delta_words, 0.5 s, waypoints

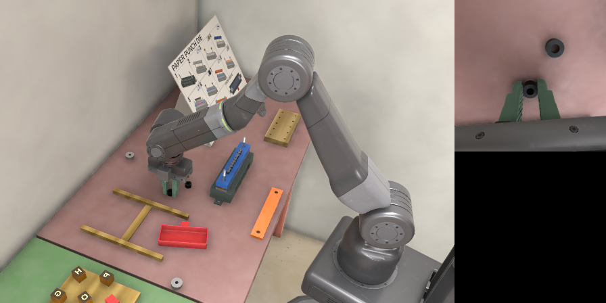R -95 895 868, 0 100 0, 93 0 -37, 18. Base. Camera 908, 5 65 76, 100 -7 0

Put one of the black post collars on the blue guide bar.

R right 116 up 107 away 1 tipaway 0 close 18 B500500500
